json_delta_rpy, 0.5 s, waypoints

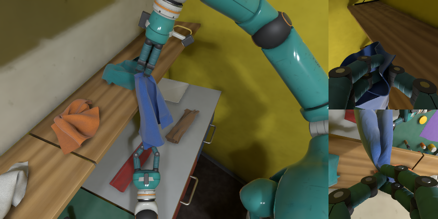R 519 -55 1371, 34 29 -89, -45 88 12, 0, tips 0 -5 144, 12 4 146, -12 -1 144. L 525 -9 1086, 47 -80 38, 83 54 11, 0, tips 0 5 147, 12 -7 148, -12 -5 147. Base. Camera 236 279 1659, 40 -58 -71, -86 -50 -7

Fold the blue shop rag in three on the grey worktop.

{"right": {"position": {"x": -2.3, "y": -22.3, "z": -15.1}, "rotation": {"roll": -8.2, "pitch": -4.9, "yaw": 3.8}, "thumb": {"thumb_x": 0.0, "thumb_y": 12.4, "thumb_z": -6.6}, "index": {"index_x": 0.0, "index_y": -10.3, "index_z": -4.5}, "middle": {"middle_x": 0.0, "middle_y": -6.7, "middle_z": -3.6}}, "left": {"position": {"x": -14.2, "y": 25.9, "z": 13.6}, "rotation": {"roll": 14.5, "pitch": 0.0, "yaw": 7.9}, "thumb": {"thumb_x": 0.0, "thumb_y": -17.3, "thumb_z": -9.3}, "index": {"index_x": 0.0, "index_y": 13.3, "index_z": -6.4}, "middle": {"middle_x": 0.0, "middle_y": 12.4, "middle_z": -6.2}}, "base": {"forward": 0.0, "left": 0.1, "turn_left": 0.0}}
